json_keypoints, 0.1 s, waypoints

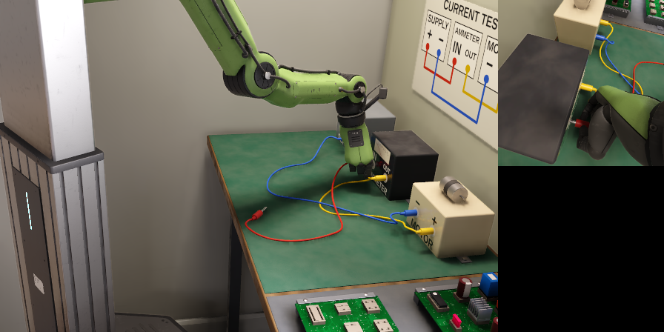R 557 -312 35, 54 24 -80, -51 -67 -54, 0, tips 12 35 106, 18 56 108, 7 45 63, -10 43 56. Base. Camera -579 -1092 670, 62 66 -43, 74 -67 4
{"arm": {"points": [491.5, -340.3, 131.5, 561.9, -304.7, 40.5, 551.5, -318.3, 29.5], "thumb": [12.0, 35.1, 105.6], "index": [18.5, 56.0, 108.4], "middle": [6.6, 44.8, 62.7], "ring": [-10.0, 43.5, 55.6]}, "base": [0.0, 0.0, 0.000]}

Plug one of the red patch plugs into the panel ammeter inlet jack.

{"arm": {"points": [492.9, -340.5, 131.0, 563.1, -303.3, 40.6, 553.0, -316.8, 29.4], "thumb": [17.4, 34.1, 105.5], "index": [18.0, 59.1, 105.9], "middle": [6.6, 43.2, 70.0], "ring": [-10.0, 40.9, 61.8]}}
